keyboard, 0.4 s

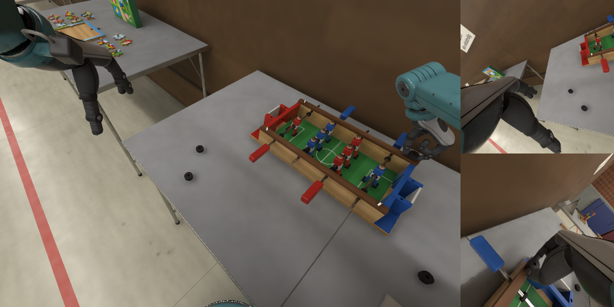R 522 455 370, 0 100 0, 80 0 -61, 9, tips 16 30 124, 15 65 125, 6 44 63. L -214 237 305, 0 100 -3, -8 -3 -100, 96, tips 15 12 123, 21 -106 124, 4 -106 125. Base. Camera 555, 0 77 63, 100 0 0

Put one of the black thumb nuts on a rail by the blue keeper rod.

R> x3 thumb -1 -16 5 index -2 15 5
